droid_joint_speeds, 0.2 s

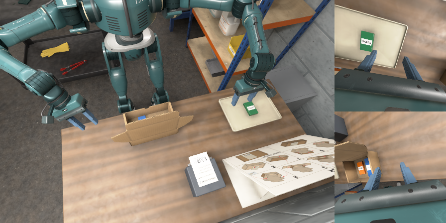R joints 97 65 -93 107 -87 62 -133, 512 -243 995, 38 33 -87, 0 -94 -35, 50. L joints 102 56 -105 75 95 -79 20, 560 399 963, 15 0 -99, 2 -100 1, 69. Torso joints 372. Base. Camera 841 -37 1623, -43 14 -89, 27 96 2

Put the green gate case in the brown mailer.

[-0.01, 0.00, -0.01, 0.00, -0.01, -0.02, 0.00, 0.54, -0.19, -0.04, 0.09, -0.99, 0.12, -0.03, -0.91, 0.37, 0.007, 0.000, 0.000, 0.00]
